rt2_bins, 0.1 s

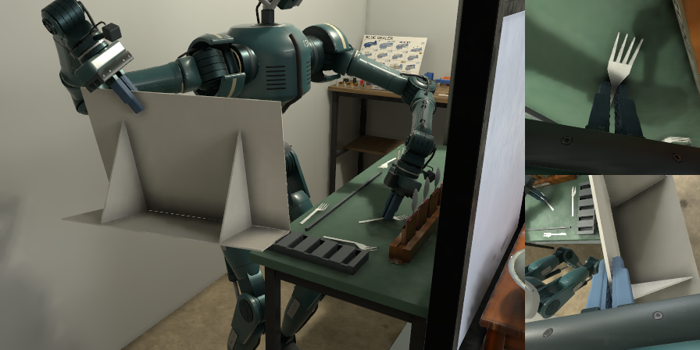R 259 -557 392, 37 46 -81, 48 -84 -26, 3. L 433 69 18, -18 -31 -93, 86 -51 0, 6. Base. Camera 1196 -1065 623, -70 62 -34, 67 74 -1

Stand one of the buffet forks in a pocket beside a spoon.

0 128 128 128 128 128 128 255 128 128 135 128 126 126 255 128 128 128
